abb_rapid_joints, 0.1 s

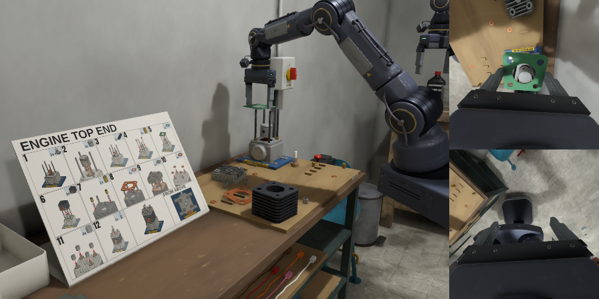R joints -14 5 20 99 -18 88 36, 341 -125 1210, 0 0 -100, 0 -100 0, 110. L joints 22 31 3 64 -21 79 99, 519 450 1092, 0 1 -100, 90 43 0, 89. Torso joints 576. Base. Camera -724 959 1298, 92 -28 -27, -29 -96 0
T_ROB_R: MoveAbsJ [-14.0,4.9,19.7,99.4,-18.2,87.7,36.5], vmax, fine, tool0;
T_ROB_R: g_MoveTo 110.0;
T_ROB_L: MoveAbsJ [21.5,31.3,2.5,63.5,-20.9,78.7,98.7], vmax, fine, tool0;
T_ROB_L: g_MoveTo 88.8;
Set_torso [576.3];
Set_base [0.0,0.0,0.0];

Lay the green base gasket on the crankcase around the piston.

T_ROB_L: MoveAbsJ [16.3,33.7,1.0,62.1,-20.4,79.0,111.2], vmax, fine, tool0;
T_ROB_L: g_MoveTo 76.6;
